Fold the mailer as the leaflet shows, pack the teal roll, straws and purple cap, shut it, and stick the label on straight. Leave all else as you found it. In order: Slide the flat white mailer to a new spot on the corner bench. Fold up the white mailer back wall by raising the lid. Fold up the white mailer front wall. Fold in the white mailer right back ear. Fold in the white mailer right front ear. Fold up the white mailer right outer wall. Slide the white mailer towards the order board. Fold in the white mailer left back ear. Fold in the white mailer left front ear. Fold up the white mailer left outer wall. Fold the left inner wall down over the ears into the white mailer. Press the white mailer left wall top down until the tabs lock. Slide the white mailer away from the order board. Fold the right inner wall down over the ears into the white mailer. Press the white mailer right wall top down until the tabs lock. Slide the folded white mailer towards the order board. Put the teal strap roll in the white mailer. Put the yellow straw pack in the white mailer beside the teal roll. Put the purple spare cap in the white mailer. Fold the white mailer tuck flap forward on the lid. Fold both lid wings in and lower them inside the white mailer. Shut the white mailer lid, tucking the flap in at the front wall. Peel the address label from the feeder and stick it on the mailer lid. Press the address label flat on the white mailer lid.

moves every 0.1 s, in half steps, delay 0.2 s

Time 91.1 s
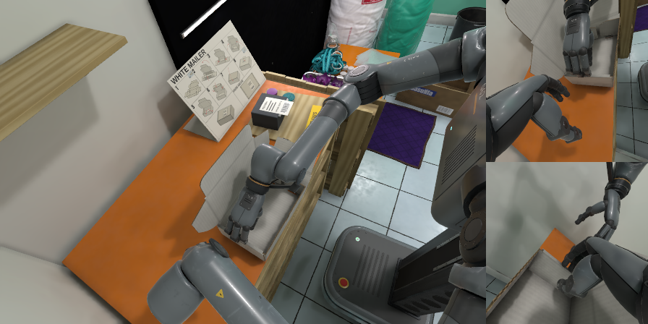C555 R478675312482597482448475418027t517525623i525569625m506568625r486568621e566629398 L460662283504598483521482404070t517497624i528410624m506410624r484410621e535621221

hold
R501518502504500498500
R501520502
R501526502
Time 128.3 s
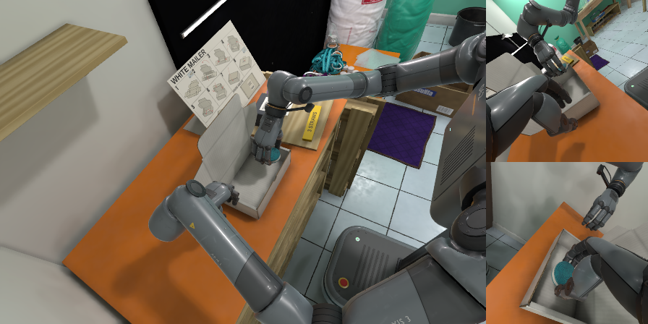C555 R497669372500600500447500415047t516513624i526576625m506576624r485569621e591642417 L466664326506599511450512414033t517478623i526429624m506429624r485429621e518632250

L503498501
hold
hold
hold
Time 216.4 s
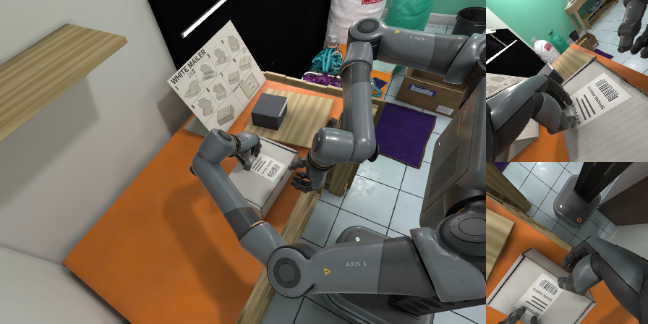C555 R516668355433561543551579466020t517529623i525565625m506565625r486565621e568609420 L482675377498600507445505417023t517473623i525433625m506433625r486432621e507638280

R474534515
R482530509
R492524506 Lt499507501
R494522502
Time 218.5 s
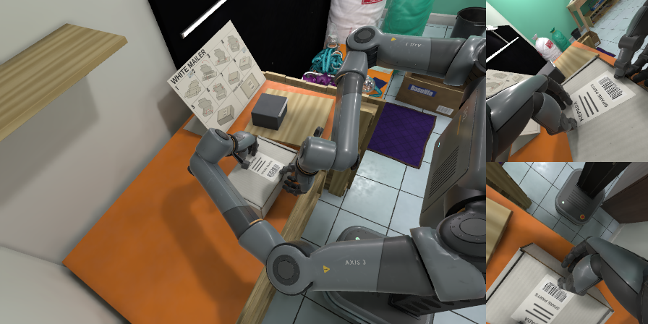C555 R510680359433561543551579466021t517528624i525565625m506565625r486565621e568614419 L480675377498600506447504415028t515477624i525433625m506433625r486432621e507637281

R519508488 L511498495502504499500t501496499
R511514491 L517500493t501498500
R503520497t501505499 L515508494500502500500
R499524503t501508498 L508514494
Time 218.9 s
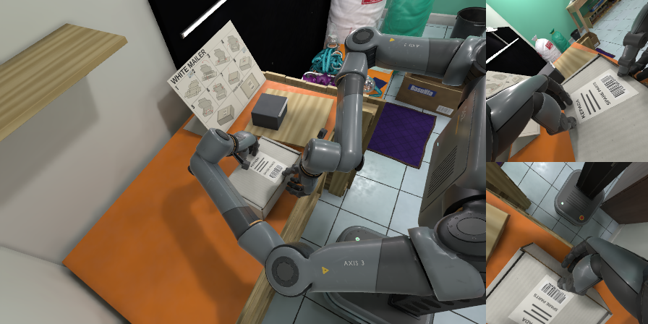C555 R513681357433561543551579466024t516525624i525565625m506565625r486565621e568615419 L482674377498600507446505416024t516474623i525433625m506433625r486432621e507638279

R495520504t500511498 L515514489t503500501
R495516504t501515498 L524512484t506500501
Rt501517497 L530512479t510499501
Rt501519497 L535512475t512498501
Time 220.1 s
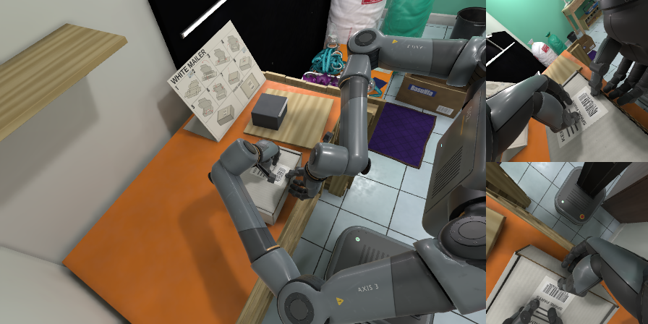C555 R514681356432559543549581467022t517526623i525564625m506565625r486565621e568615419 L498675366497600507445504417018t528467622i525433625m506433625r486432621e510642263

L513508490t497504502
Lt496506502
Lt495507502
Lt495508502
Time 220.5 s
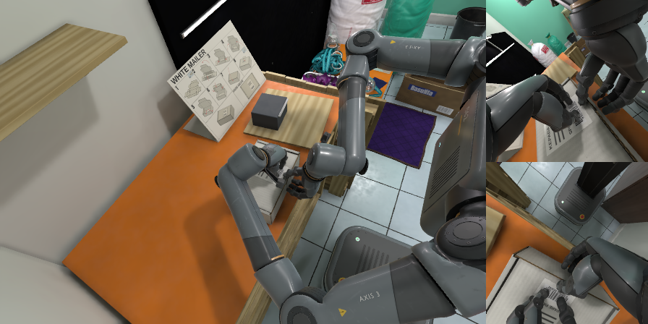C555 R513682356432559543550580467024t516521624i525561624m506563624r486560621e568616419 L503675363498600507445505416018t526468622i525433625m506433625r486432621e511642260

L494508500t493508502
L497510499t492509501
L502510495t490508501
L506512493
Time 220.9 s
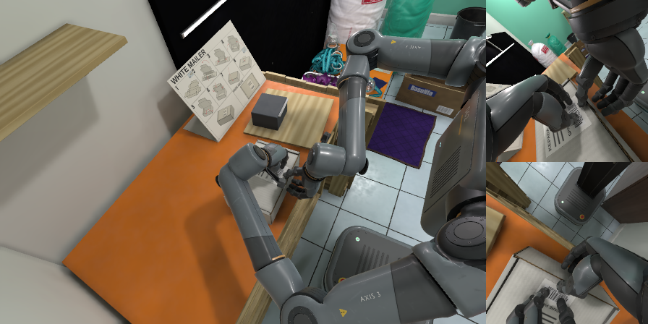C555 R513682356432560543550580467024t516521624i525561624m506563624r486560621e568616419 L504675363498600507445505416021t521471623i525433625m506433625r486432621e511642259

L504510494t494507501
L500510496t497507501
L495510498t500507501
hold
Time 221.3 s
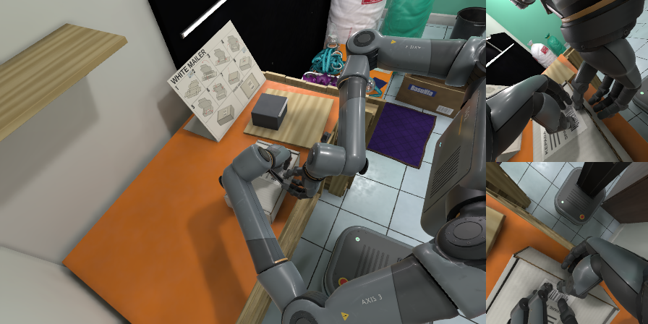C555 R513682356432560543550580467024t516521624i525561624m506563624r486560621e568616419 L506675362498600507445505417024t512473624i525433625m506433625r486432621e512642258

Lt502506500
R491514510 L491506499t503508500i500498500m500497500r500498500
R494494507t501507499i500504500m500503500r500504501 L488480498t504514500i501492500m500492500r499492500e498496501
R502472506498502494500t501500500i501511501m500509501r499511501 L482452494t504519499i501488500m500488500r499488500e492486501
R520444511497506493500t501493500i501515501m500513501r499512500 L469448478t502508500m500490500
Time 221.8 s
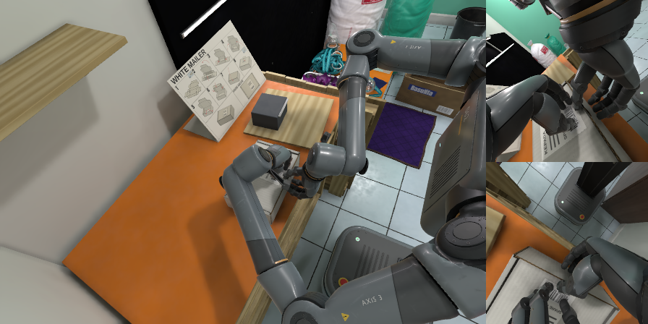C555 R513682356432560543550580467024t515522624i525561624m506563624r486560621e568615419 L505675361498600507445505417031t514479623i525431625m506431625r485431621e512642258

R541426520494510492500r499510500 L459462458t501500500
R545430540491518489500t500494500m500506500r499509500e538462545 L453472448t500495500e502490484
R536444561487524484500i500502500 L450478447e505484474
R522458584485526480500 L446482449
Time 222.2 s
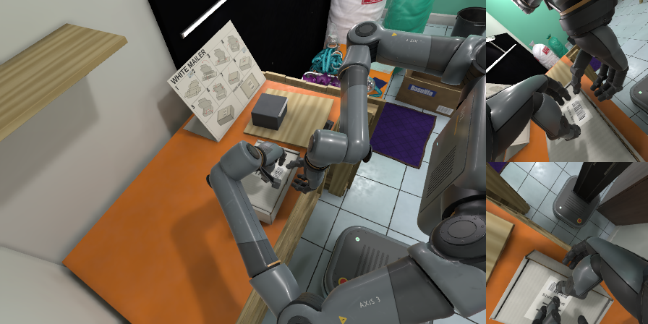C555 R519670360438565544552576461042t517518623i526576625m506576625r485573621e573609425 L498666355498600507445505416053t517489623i527420625m506420625r484420621e511638254

R514468598486524482500 L446484449
R509476602489522485500 L448482448
R508482603490520487500 L450480447
R506482604490520487500 L448480448
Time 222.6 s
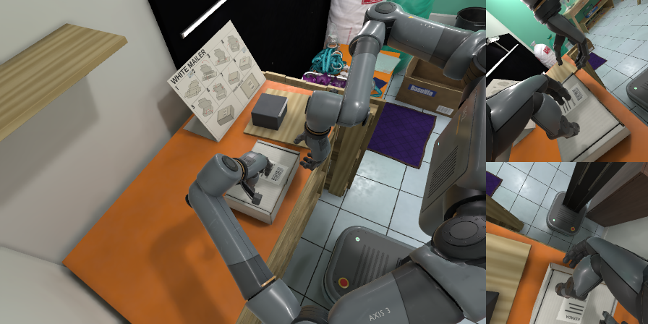C555 R524662378455577546553564445044t516516623i526577625m506578625r485578621e587605437 L486661344499600507445505416050t517487623i527420625m506420625r484420621e512634249

R504484604490520487500 L448482448
R501484603490518487500 L448482448
R503486596493516488500 L450482451
R503490559497510493500 L470488469
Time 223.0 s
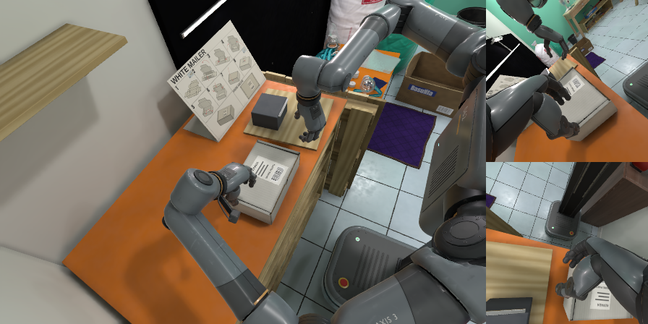C555 R526658400469584545550554433044t516516623i526577625m506578625r485578621e600603443 L475657333499600507445505416050t517487623i527420625m506420625r484420621e512630246

R502496521499504498500 L491496489
hold
hold
hold
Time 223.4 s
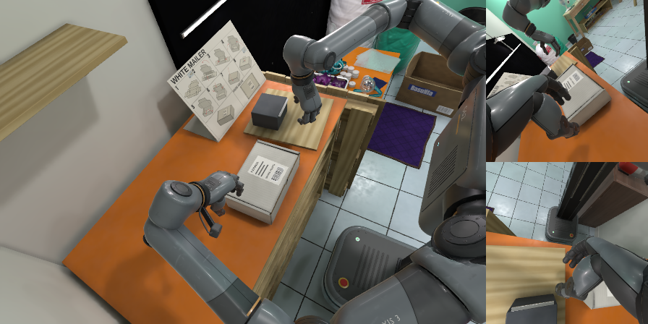C555 R527656411476587544548550428044t516516623i526577625m506578625r485578621e603602444 L469655327499600507445505416050t517487623i527420625m506420625r484420621e511628246

hold
hold
R502500499 L501502502
hold
hold
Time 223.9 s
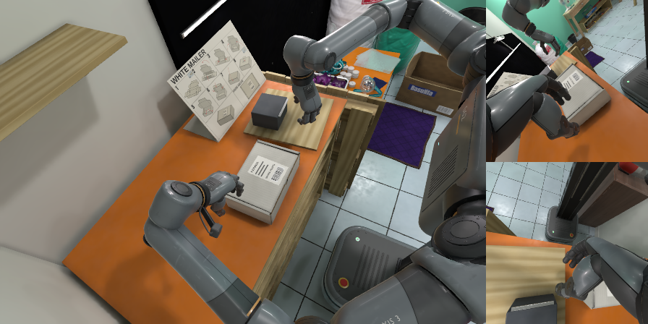C555 R527656411476586544548550428044t516516623i526577625m506578625r485578621e603602444 L469655327498600507445505416050t517487623i527420625m506420625r484420621e511628246

hold
hold
hold
hold
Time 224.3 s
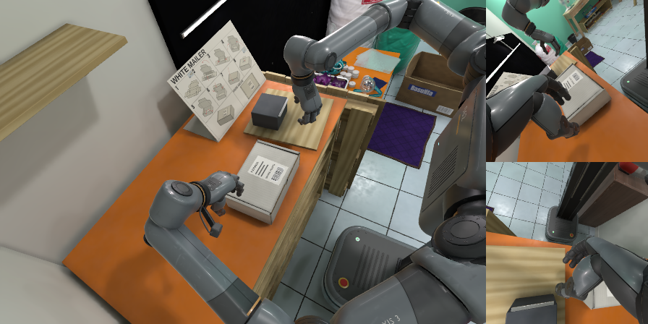C555 R527656411476586544548550428044t516516623i526577625m506578625r485578621e603602444 L469655328498600507445505416050t517487623i527420625m506420625r484420621e511628246

hold
hold
hold
hold
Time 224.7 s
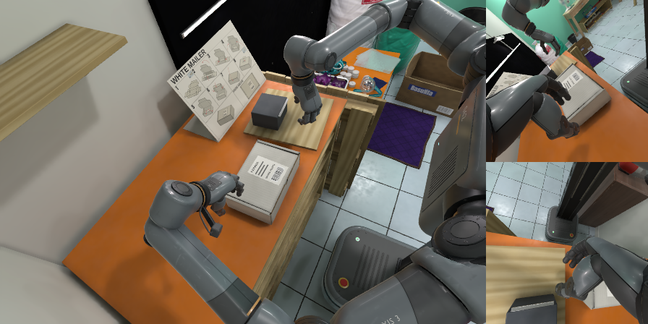C555 R527656411476586544548550428044t516516623i526577625m506578625r485578621e603602444 L469655328498600507445505416050t517487623i527420625m506420625r484420621e511628246

done
